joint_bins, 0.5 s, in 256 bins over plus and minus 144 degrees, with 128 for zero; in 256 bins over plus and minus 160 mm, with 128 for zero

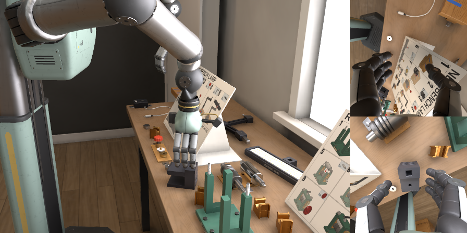R joints 106 38 -126 113 -61 2 -99, 473 -209 98, 0 1 -100, -18 -98 -1, 76, tips 0 -48 145, 23 46 146, 0 46 146, -23 46 146. L joints 133 55 -125 131 -76 19 12, 405 272 260, -1 0 -100, 86 51 -1, 75, tips 0 48 145, 23 -45 147, 0 -45 147, -23 -45 147. Torso joints 728. Base. Camera 467 -1120 557, -3 94 -35, 100 3 0

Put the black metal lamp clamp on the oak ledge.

125 127 127 126 130 126 127 137 128 132 128 128 123 128 128 123 128 128 123 128 128 128 128 128 128 128 128 154 128 128 128 128 128 128 128 128 128 128 128 128 128 128 128 128
